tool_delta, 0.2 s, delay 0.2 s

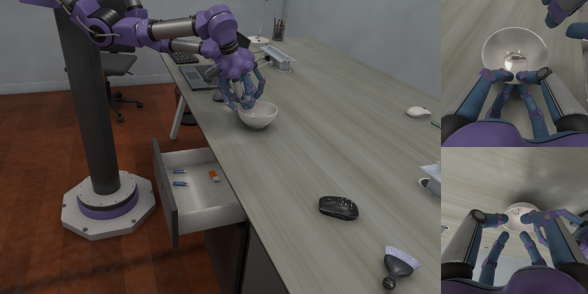R 116 450 1010, 39 91 14, 13 -20 97, 43, tips 0 -32 178, 31 0 178, 0 31 178, -31 0 179. L 131 545 1122, 44 62 -65, -34 -56 -76, 15, tips 0 18 177, 16 0 177, -1 -17 177, -18 0 178. Camera 756, 3 55 83, 100 -5 0

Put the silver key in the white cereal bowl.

R525431448508500499517t500492500i509500500m500509500r492500500 L549493535508508491485t499497498i497495498m503510495r512506493
